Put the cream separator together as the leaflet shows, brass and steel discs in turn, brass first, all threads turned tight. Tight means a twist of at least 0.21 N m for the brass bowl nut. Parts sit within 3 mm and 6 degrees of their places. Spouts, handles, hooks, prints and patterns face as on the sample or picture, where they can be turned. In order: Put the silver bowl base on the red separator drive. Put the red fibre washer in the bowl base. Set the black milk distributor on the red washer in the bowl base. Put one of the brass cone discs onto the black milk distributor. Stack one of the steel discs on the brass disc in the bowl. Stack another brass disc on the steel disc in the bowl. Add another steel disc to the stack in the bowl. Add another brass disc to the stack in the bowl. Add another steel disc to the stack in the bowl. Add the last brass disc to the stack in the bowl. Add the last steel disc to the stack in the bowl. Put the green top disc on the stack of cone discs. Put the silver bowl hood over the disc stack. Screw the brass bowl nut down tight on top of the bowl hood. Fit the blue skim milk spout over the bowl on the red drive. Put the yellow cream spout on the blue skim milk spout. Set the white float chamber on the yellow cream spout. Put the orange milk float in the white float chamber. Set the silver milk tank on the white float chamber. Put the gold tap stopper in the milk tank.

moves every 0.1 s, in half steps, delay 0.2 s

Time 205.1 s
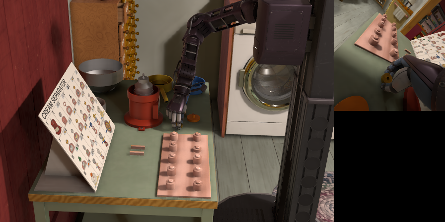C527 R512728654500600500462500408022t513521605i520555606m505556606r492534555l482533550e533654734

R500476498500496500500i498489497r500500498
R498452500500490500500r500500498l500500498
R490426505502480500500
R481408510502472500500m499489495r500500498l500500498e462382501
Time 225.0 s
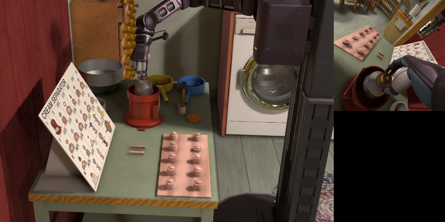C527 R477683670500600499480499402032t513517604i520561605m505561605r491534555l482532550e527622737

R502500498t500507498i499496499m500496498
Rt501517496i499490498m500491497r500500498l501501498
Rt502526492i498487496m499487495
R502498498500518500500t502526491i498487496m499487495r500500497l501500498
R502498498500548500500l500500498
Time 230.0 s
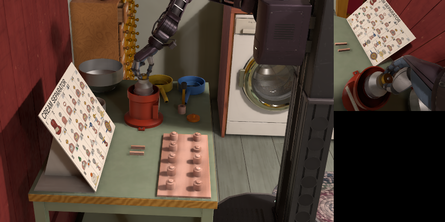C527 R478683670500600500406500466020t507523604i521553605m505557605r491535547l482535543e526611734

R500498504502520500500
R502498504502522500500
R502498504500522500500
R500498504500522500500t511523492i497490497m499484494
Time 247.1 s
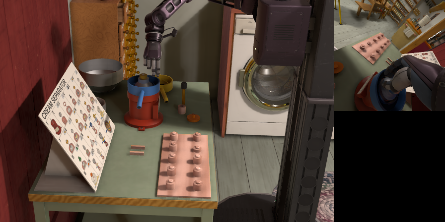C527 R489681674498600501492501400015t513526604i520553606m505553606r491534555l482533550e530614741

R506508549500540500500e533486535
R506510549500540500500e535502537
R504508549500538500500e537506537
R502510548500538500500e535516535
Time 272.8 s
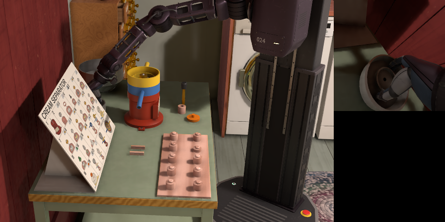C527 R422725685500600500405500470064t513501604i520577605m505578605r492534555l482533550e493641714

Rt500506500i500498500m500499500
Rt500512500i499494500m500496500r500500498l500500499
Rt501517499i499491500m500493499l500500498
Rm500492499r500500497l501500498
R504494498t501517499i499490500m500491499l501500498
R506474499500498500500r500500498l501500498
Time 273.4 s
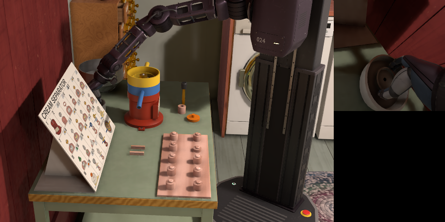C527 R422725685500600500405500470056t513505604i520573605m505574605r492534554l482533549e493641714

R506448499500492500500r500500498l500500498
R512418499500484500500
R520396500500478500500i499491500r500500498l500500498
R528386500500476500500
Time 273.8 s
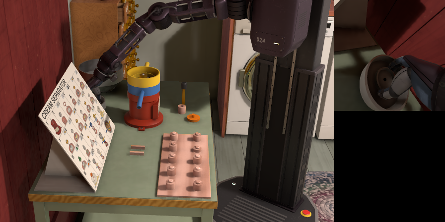C527 R422721685500600500405500468056t513505604i520573605m505573605r492534551l483533546e493637717

R536388499500476500500r499500498l500501498
R545390496500474500500
R553394494500474498500
R561400491500474498500r500501499l500501499
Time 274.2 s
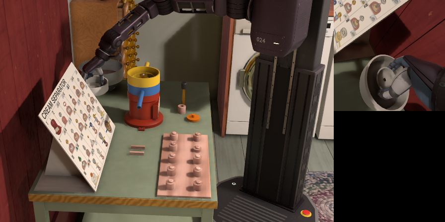C527 R427699685500600500412500453056t513505604i520573606m505573605r492534549l482533544e496627732

R569408488500474498500
R582418481500474498500
R590436476500476498500
R601458469500476498500r500501499
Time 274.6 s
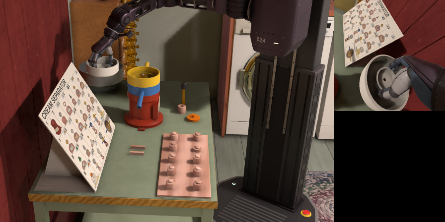C527 R439678683500600500422500437056t513505604i520573606m505573605r492534548l482535543e503624745

R605482465500476498500
R608502461500474498500
R604514461500476498500
R585516467500480498500
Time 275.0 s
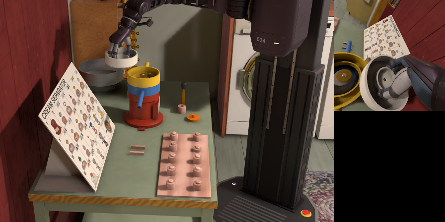C527 R459669678500600501434500425056t513505604i520573606m505573605r492535547l482535543e508624752

R562512475498486498500
R533508487
hold
R504500498
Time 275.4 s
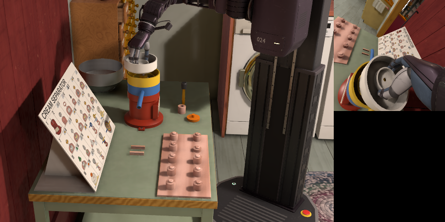C527 R476671671500600500445500416056t513505604i520573606m505573605r492535547l482535543e510623754

hold
hold
hold
hold
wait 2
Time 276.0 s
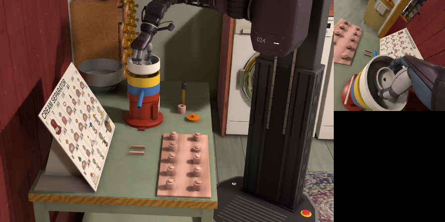C527 R477672671501600500446500416056t513505604i520573606m505573605r492535547l482535543e510623754

R500500498
hold
R500500498
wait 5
R502510498
R502520496498500500500
R502522496
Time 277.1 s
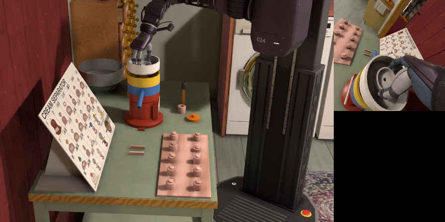C527 R477672670501600500446500416056t513505604i520573606m505573605r492535547l482535543e510623754

R502518498
hold
hold
R502500498
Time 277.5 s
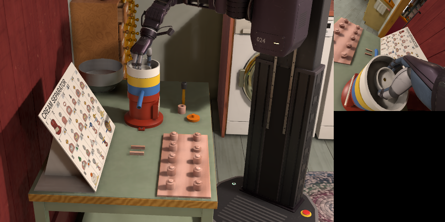C527 R477677670501600499446500416056t513505604i520573606m505573605r492535547l482535543e510623754

hold
Rt500513500i500494500m500494500r500501500
Rt500504500i500498500m500498500r500501500
R500498498t500499500i500501500m500501500r500499500
R500496498t500497500i500503500m500503500r500499500
R502492498t500495500i500505500m500505500
R502472498t500494500i500506500m500506500r500499503l500500502
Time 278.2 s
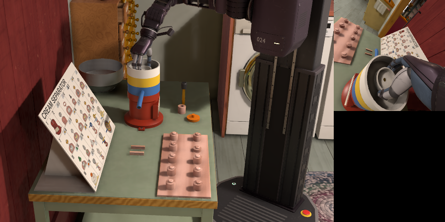C527 R477677670501600499446500416059t513503604i520574606m505574605r492535547l482535543e510623753

R508450499500498500500t500497500i500504500m500504500l500499502
R532438499502486498500r500499506l500498505
R560442499504472496500t500501500l500499502
R584468499504464496500r500500502l500500501
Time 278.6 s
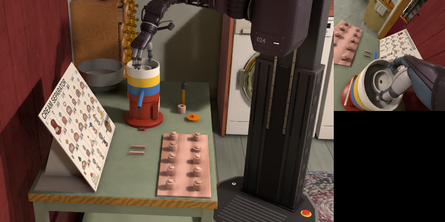C527 R478669670501600499447500415070t512497604i520580606m505580605r492534550l482534545e510623754

R594500500504460496500r500500502l500500501
R592534500504458496500
R580556501504460494500e507506507
R566572502504460494500r500500501l501500503
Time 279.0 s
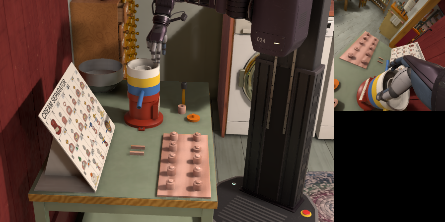C527 R495665670502600503471503404069t512498604i520580606m505580605r492534554l482533547e513623757

R554578501504460494500
R548582500504460496500l500500501
R542580500502460496500l500500501
R542582500502460496500
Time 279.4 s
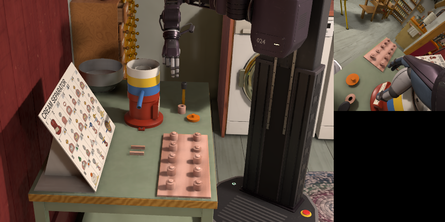C527 R508680671505600507500507400069t512498604i520580606m505580605r492534555l482533550e512623756

R540580499504460496500
R538578497504460496500
R536576497504460496500
R536576497504460496500e461520438
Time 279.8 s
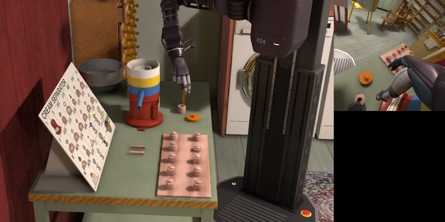C527 R517697671505599511529509405069t512498604i520580606m505580605r492534555l482533551e507625750

R537572495504462496500e465520437
R531556495502470498500e474518448
R524540498502478498500
R514518499
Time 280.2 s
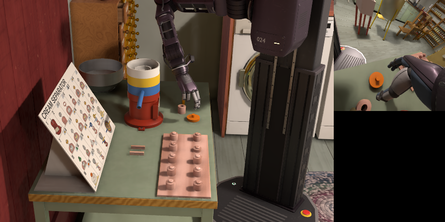C527 R524713671504599515554510417069t512498604i520580606m505580605r492534555l482533551e499629737

R506506499500496500500
hold
hold
hold
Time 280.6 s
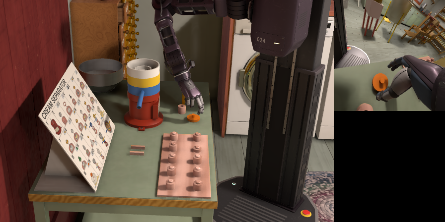C527 R526717671503599515561510421069t512498604i520580606m505580605r492534555l482533551e497632732

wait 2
R502516500t500513500i500489500m500488500
R502532498
R502538498t500512500i500490500m500488500
R502534498t500511500i500489500m500488500
R504520498t500501500i499500500m500499500l500500499
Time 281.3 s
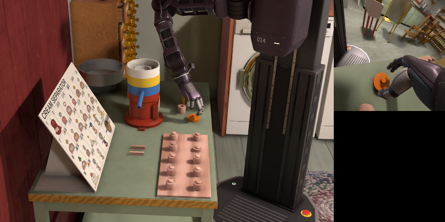C527 R526720671503599515561510421051t512508604i520571606m505571606r492534555l482533551e496633731

Rt500506499i499497499m500497499r500500499
R502502500t500503500i500494499m500497500r500500501
Ri500494500r500500501
Rt500503500i500496500
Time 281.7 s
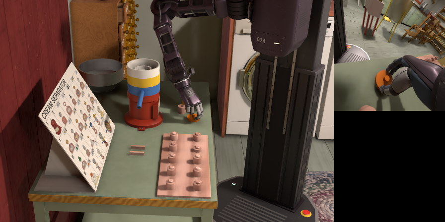C527 R527724670503599515560510421037t512515604i520566606m505563605r492534555l482533550e496635728

Rt500505500m500498500r500500499
Rt501511498i500496499m500495499r500500498l500500498
Rt501514496i499493498m500493498r500500497l501500498
Rt500497501i500500501m500501501r500500501l500500501
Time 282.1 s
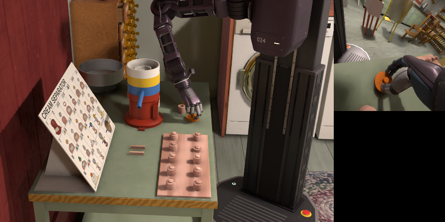C527 R526725670503599515560510421027t513520604i520559605m505559605r492534556l482533550e496635728

Ri500503501
Rt499494502i501502501m500502501
Rt500504500i500495500m500496501
Rt500506500i500495500
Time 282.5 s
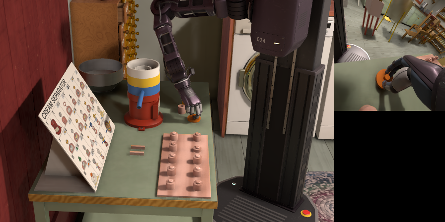C527 R526725671503599515560510421021t513523604i519557605m505556605r492533555l482533550e496635728

Rt500505500i500495500m500496500
Rt500504500i500495500m500495500
Rt500504500i500495500m500495500
Rt500502500i500499500m500499500
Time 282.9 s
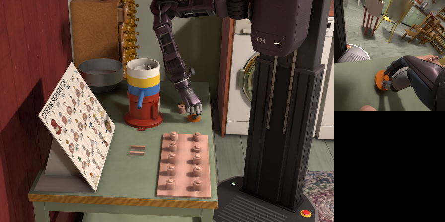C527 R526725670503599515560510421013t513527605i520553605m505552605r492534556l482533550e496635728

Rt500507498i500498499m500499499r500500499l501500499
Rt501511496i499496498m500497498r500500497l501500498
R502486500502502500500t501511496i499495498m499496498
R500462500500506500500t501511496i499493498m499494497r500500497l500500498
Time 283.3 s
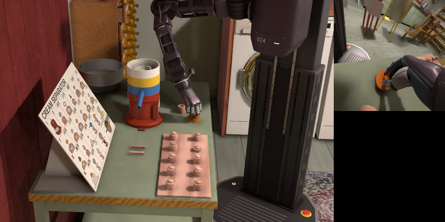C527 R526725671503599515560510421009t513529605i520551605m506550605r492534555l482533550e496635728

R496432500500514500500l500500498
R490404499500524500500m500494498r500500498
R484390501500528500500r500500498l500500498
R476388500500530500500
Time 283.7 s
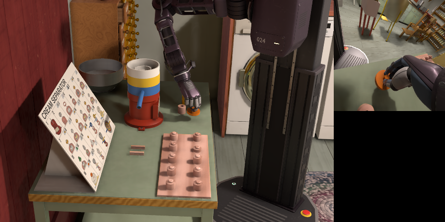C527 R526715671504599515555510417006t513531604i520550606m505549605r492533552l482533547e497632733

R470390499500530500500i498492497r500500498l500501498
R464390499500532500500
R458394500500532498500e534490543
R452396500502530498500m500496498r500501499l500501498e527500530
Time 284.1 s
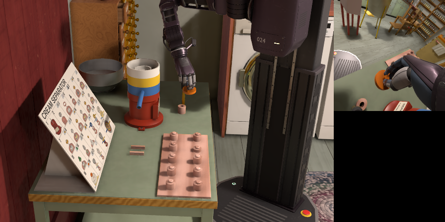C527 R520691671507599513535510407006t513531604i520550605m505549605r492533550l482534545e504625747

R442402499502530500500
R432408498500532500500
R420426497500532500500r499501499
R406446496500532500500
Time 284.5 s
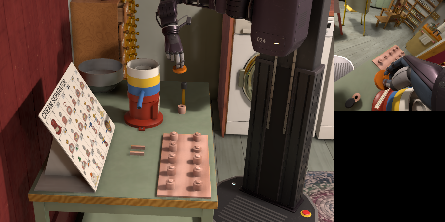C527 R509670671510599512514511402006t513530604i520550605m505548605r492534548l482535543e510624753

R396480495500530500500
R396514493500530500500
R412532492502526502500
R436536495502520502500
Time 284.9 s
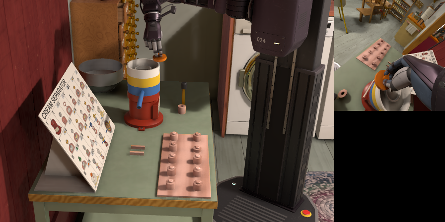C527 R489662671513599509491510401006t513530604i520550605m505548605r491535548l482535543e508623752

R464526497500512502500
R486512499500506502500
hold
R502500498
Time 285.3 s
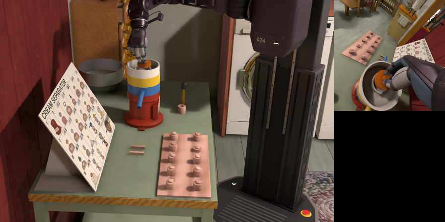C527 R477668670514599507479510403006t513530604i520550605m505548605r491535548l482535543e505623748

hold
hold
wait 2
R500510500500500502500
R500520502
